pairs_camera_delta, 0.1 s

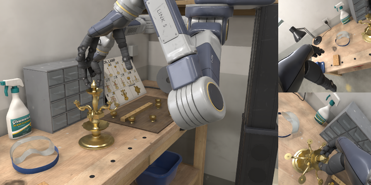R -186 -33 1115, 16 97 21, -91 6 42, 20, tips 14 28 124, 24 63 126, 6 64 125, -10 42 56, -22 42 51. L -82 -73 701, 0 96 28, 96 8 -27, 96, tips 15 12 123, 21 -106 124, 4 -106 125, -13 -107 122, -28 -104 102. Base. Camera 536, 0 -96 -28

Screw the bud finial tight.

R: position x=+0 y=+1 z=+0 rotation rx=+0.0 ry=+24.5 rz=+7.0 grip=-14 thumb thumb_x=+3 thumb_y=+18 thumb_z=-5 index index_x=-2 index_y=-10 index_z=-3 middle middle_x=+0 middle_y=-8 middle_z=-3 ring ring_x=+0 ring_y=+0 ring_z=+0 little little_x=+1 little_y=+0 little_z=+1 | L: position x=+0 y=+0 z=+0 rotation rx=+0.0 ry=+0.0 rz=+0.1 | base forward=+0 left=+0 turn_left=+0.0
